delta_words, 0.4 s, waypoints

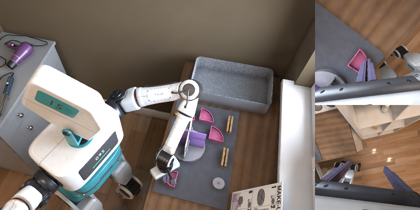R -216 1095 29, 0 100 0, -58 0 -81, 128. L 6 1378 490, 0 100 0, -86 0 -50, 3. Base. Camera 1418, -2 83 56, 100 2 0

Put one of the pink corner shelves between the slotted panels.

L right 1 up 54 away 53 close 3
